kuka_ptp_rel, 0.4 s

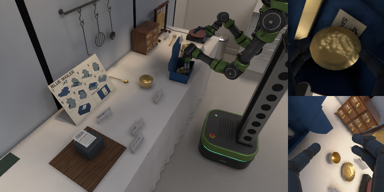R joints -1 -11 141 24 -102 41, 498 -172 270, 85 -1 -53, 39 -65 65, 55, tips 0 -37 145, 12 36 146, -12 36 147. L joints -24 10 87 28 -68 133, 520 -22 38, 0 0 -100, 40 -92 0, 81, tips 0 49 145, 12 -48 146, -12 -49 146. Torso joints 618. Base. Camera 316 1402 1006, 27 -69 -67, -93 -38 1

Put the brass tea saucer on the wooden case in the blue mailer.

R: GRIP(55.7)
L: PTP_REL {A1 0.04, A2 0.00, A3 0.03, A4 0.02, A5 -0.05, A6 -0.03}
L: GRIP(86.5)
L: SET_thumb({thumb_x 0.0, thumb_y 9.2, thumb_z -0.2})
L: SET_index({index_x 0.0, index_y -8.6, index_z 0.0})
L: SET_middle({middle_x 0.0, middle_y -8.9, middle_z 0.0})
